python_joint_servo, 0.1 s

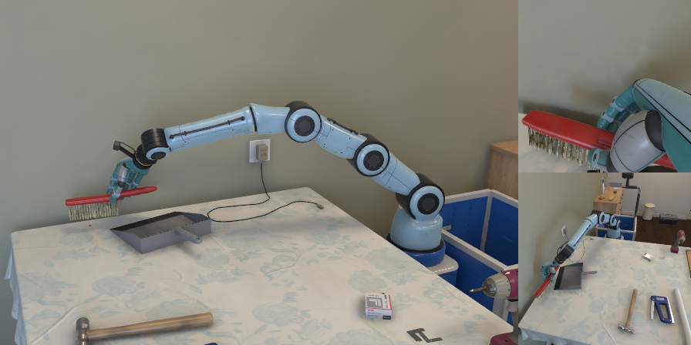R joints 14 52 1 50 -43 53 112, 1174 -347 109, 47 -6 -88, -12 -99 0, 30, tips 18 31 148, 24 79 149, 5 79 149, -15 74 145, -33 76 130. Camera 1496 1452 815, -39 -86 -33, -91 41 1
arm.servo_j([0.251, 0.903, 0.013, 0.876, -0.756, 0.931, 1.946])
arm.gripper.move(0.030)
arm.move_thumb(0.018, 0.031, 0.148)
arm.move_index(0.024, 0.079, 0.149)
arm.move_middle(0.005, 0.079, 0.149)
arm.move_ring(-0.015, 0.074, 0.145)
arm.move_little(-0.033, 0.076, 0.130)

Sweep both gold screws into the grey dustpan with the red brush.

arm.servo_j([0.289, 0.671, 0.099, 1.185, -0.798, 0.688, 1.929])
arm.gripper.move(0.015)
arm.move_thumb(0.021, 0.058, 0.139)
arm.move_index(0.024, 0.060, 0.143)
arm.move_middle(0.005, 0.072, 0.147)
